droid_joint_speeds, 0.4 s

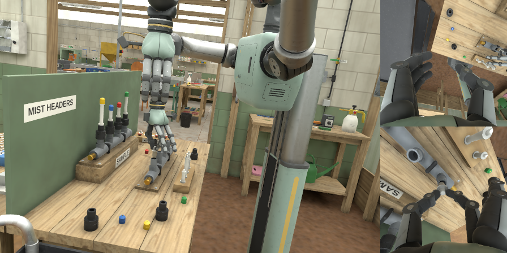R joints 96 5 -111 94 -65 7 52, 466 51 153, -4 8 -100, -60 80 9, 9, tips 0 -15 144, 23 89 139, 0 11 147, -23 89 139. L joints 148 51 -142 101 -82 32 -143, 495 399 397, -1 0 -100, 0 -100 0, 47, tips 0 33 144, 23 -31 147, 0 -31 147, -23 -31 147. Torso joints 816. Base. Camera 512 1092 483, -16 -96 -22, -98 14 12

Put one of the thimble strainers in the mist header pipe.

[-0.09, -0.02, -0.05, -0.06, 0.05, -0.07, -0.04, 1.00, 0.000, 0.000, 0.000, 0.000, 0.000, 0.000, 0.000, 0.000, 0.000, 0.000, 0.000, 0.000, 0.00, 0.00, 0.00, 0.00, 0.00, 0.00, 0.00, 0.63, 0.000, 0.000, 0.000, 0.000, 0.000, 0.000, 0.000, 0.000, 0.000, 0.000, 0.000, 0.000, 0.000, 0.000, 0.000, 0.000]
